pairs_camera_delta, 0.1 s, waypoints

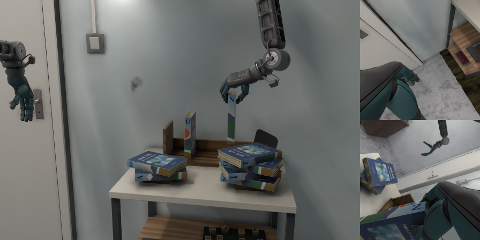R 194 -74 1273, -10 68 72, -98 -17 2, 21, tips 14 29 124, 22 65 125, 4 65 125, -13 66 121. L -583 -27 1269, -1 94 -35, -9 -35 -93, 96, tips 15 12 123, 21 -106 124, 4 -106 125, -13 -107 122. Base. Camera 507, 0 -97 -23

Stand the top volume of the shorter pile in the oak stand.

R: position x=+17 y=+60 z=+100 rotation rx=+1.1 ry=+0.3 rz=-0.9 grip=-14 thumb thumb_x=-1 thumb_y=+32 thumb_z=-14 index index_x=-1 index_y=-15 index_z=-5 middle middle_x=+0 middle_y=-10 middle_z=-4 ring ring_x=+0 ring_y=-4 ring_z=-1 | L: position x=+0 y=-1 z=+1 rotation rx=+0.2 ry=-0.2 rz=-0.1 thumb thumb_x=+0 thumb_y=+0 thumb_z=+0 ring ring_x=+0 ring_y=+0 ring_z=+0 | base forward=+0 left=+0 turn_left=+0.0
